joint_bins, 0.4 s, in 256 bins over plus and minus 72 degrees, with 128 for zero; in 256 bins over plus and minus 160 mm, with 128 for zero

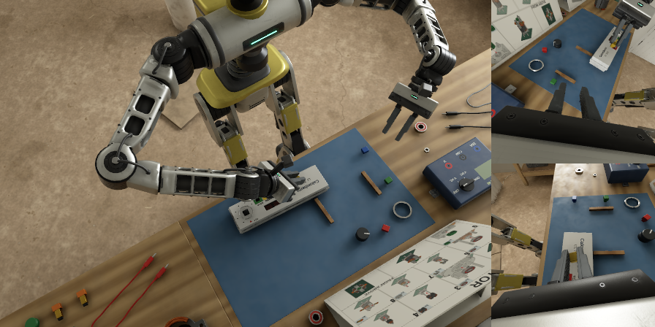R joints 87 55 -107 114 -61 38 -64, 382 -75 939, -3 72 -69, 98 15 11, 15. L joints 22 62 -22 114 -81 63 -42, 425 198 981, 26 -72 -64, -94 -34 0, 27. Torso joints 434. Base. Camera 767 -363 1958, -43 17 -89, 51 86 -9

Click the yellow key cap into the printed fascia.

137 157 117 144 116 126 130 1 128 128 128 128 128 128 128 64 128 128 128 128
